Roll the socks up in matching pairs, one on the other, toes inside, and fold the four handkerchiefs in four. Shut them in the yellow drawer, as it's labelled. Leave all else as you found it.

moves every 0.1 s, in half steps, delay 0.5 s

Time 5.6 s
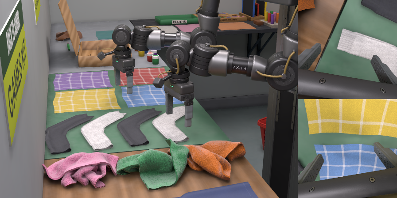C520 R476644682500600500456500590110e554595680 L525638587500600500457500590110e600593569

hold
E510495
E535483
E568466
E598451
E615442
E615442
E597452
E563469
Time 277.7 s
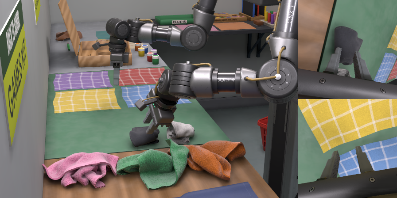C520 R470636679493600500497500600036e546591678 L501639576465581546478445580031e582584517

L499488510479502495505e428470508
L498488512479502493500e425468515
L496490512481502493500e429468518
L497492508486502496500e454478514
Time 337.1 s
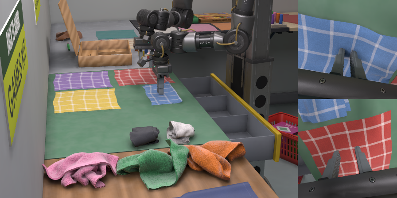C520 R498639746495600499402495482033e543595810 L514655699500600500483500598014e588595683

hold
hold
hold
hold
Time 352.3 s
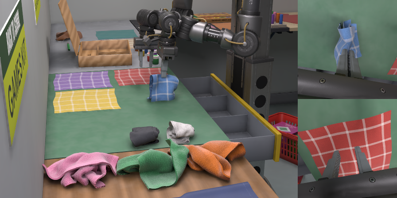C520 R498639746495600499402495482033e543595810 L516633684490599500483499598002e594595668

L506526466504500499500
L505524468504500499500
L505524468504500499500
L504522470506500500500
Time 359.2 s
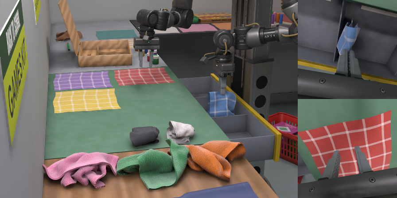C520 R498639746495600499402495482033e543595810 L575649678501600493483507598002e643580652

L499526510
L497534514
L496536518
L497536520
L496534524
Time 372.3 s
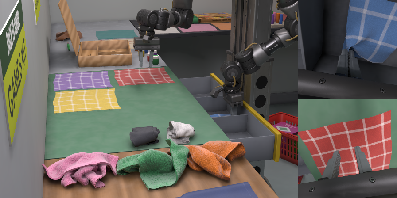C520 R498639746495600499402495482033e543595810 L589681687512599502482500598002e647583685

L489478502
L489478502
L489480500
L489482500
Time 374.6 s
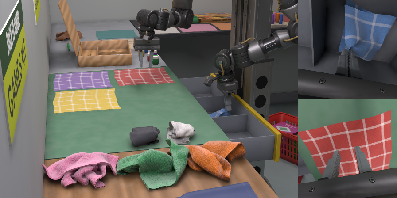C520 R498639746495600499402495482033e543595810 L583670688512599502482500598002e643584667

L515516488519500500500
L517518489521500501500
L514518490520500503500
L512516496518500502500
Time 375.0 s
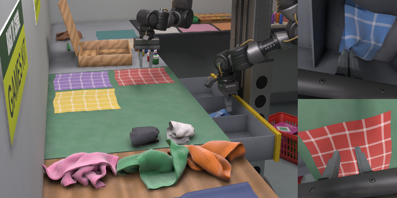C520 R498639746495600499402495482033e543595810 L584671687512599506483496598002e643584668

L511518498515500501500
L509518499514500503500
L508520501514500503500
L508520501512500502500
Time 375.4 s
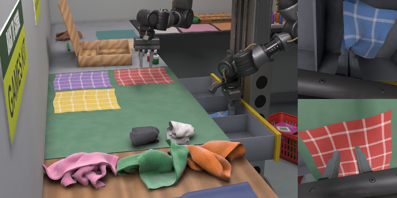C520 R498639746495600499402495482033e543595810 L587674685511598518483484597002e643585672

L509518499512500502500
L507514498510500501500
L504512499
L503508499504500501510
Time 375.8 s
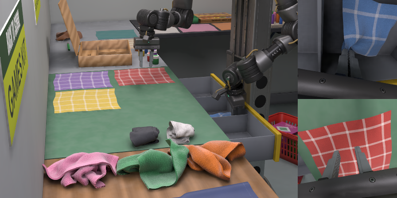C520 R498639746495600499402495482033e543595810 L589678685509595530483472595002e642585670

L503502499502500501508
L501498496500500500517
L501498496
L502496494500500500516
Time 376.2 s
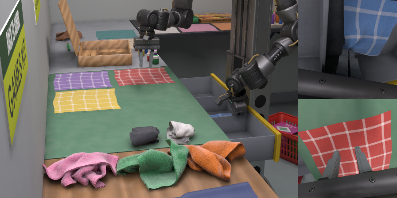C520 R498639746495600499402495482033e543595810 L591682685508592538484464592002e640586668

L500496494
L502494484
L502490482
L502484477496500501500
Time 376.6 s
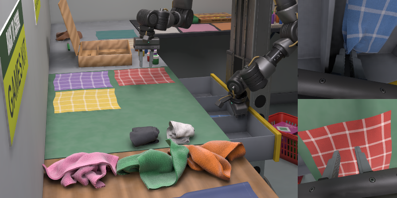C520 R498639746495600499402495482033e543595810 L592682684507592539484463591019e640586667

L500480475493500502500
L500474475491500501500
L500472477491498501500
L497472480489498500503
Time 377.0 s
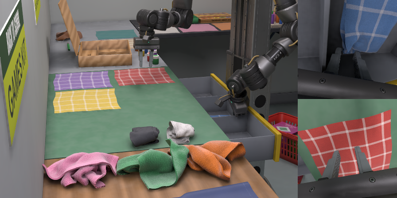C520 R498639746495600499402495482033e543595810 L591681685507592539484463591027e640586667

L496474482487500500500
L493476489487500502500
L487478493484500503500
L481478506484500503500
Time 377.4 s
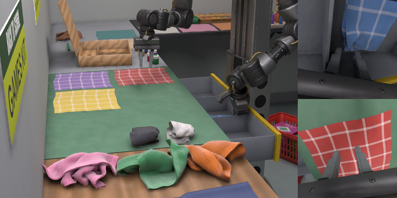C520 R498639746495600499402495482033e543595810 L591677683506594535484467593027e644584667

L473478511482500504500
L467478516480498503500
L464478519479498505500
L464480519480498503500
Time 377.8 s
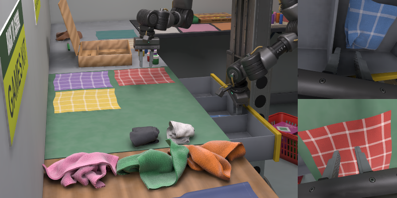C520 R498639746495600499402495482033e543595810 L591672680506596528483473595030e646583668

L467482516482500504500
L472486513486500504500
L482490509490500503500
L490496505493498502500
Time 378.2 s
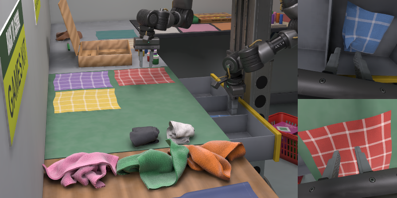C520 R498639746495600499402495482033e542595810 L584668682503599514483487598030e648582672

L497498503
hold
hold
hold
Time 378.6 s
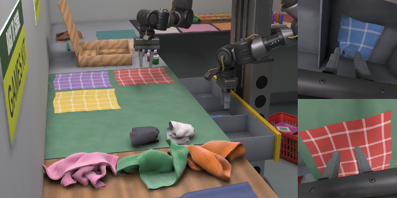C520 R498639746495600499402495482033e543595810 L579665685501600503483497599030e647581665

L504506501501500498493
L511514506501500496485
L518524510502500494500
L524532515501500492490
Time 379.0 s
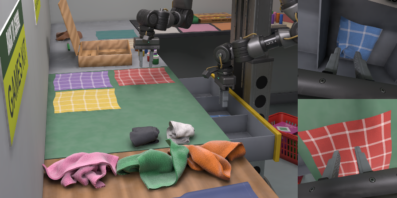C520 R498639746495600499402495482033e543595810 L578664686500600500482500598030e644582659

L526540516501500490500
L527542514501500490492
L523540512503500492500
L520536509502500494500
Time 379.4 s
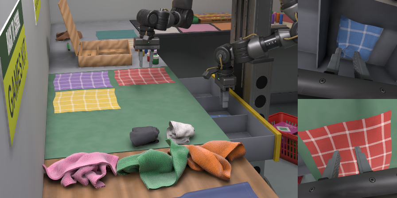C520 R498639746495600499402495482033e543595810 L578665687502600500482500598019e644582660

L513530507
L508528503
L504528501
L503526499
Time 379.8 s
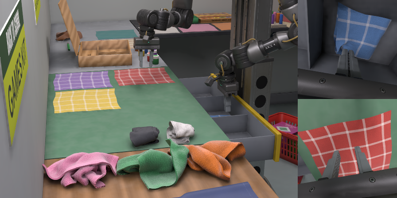C520 R498639746495600499402495482033e543595810 L584673689508600501482500598000e643583662

L502524501
L504522501
L504516501
L502510501
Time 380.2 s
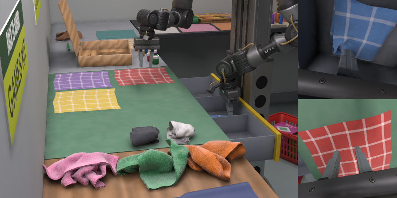C520 R498639746495600499402495482033e543595810 L587680691510599502482500598000e641584662

hold
L501502498500500500513
L500500494
L502500488500500500521
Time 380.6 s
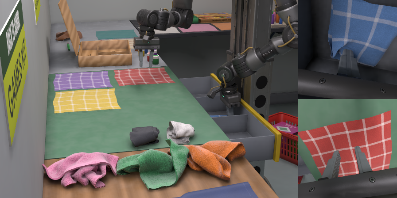C520 R498639746495600499402495482033e543595810 L587685691510599502482500598000e639585663

L503500486
L503500486500500500508
L502500488
L502500488500500500507
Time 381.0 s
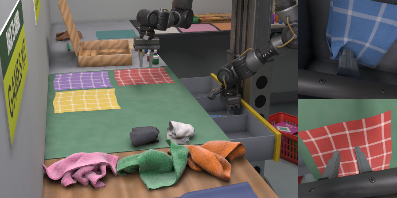C520 R498639746495600499402495482033e543595810 L587686691510599502482500598000e638586663

L502500488
L501500490500500500508
L501500492
L503500492500500500508
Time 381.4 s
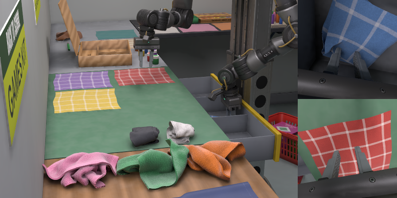C520 R498639746495600499402495482033e543595810 L588686688510599502482500598029e639585662

L502500494
L501500496
L499496497
L499492497
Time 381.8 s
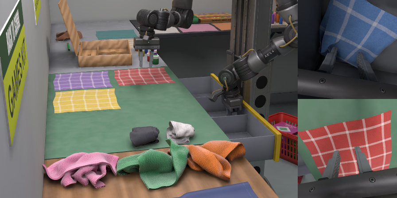C520 R498639746495600499402495482033e543595810 L588686686510599502482500598044e639585661

L498486499
L498480499
L498476499
L498474499
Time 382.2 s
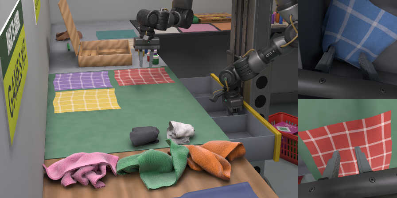C520 R498639746495600499402495482033e543595810 L588686685510599502482500598052e640584661

L497474501
L496474501500500500497
L492472499
L489472500499500502500
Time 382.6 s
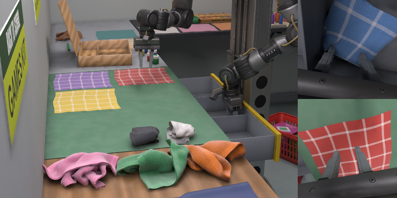C520 R498639746495600499402495482033e543595810 L588683685510599502482500598052e641584661

L484470503499500504497
L477468505498500506493
L473466503497500508500
L473466505499500508497
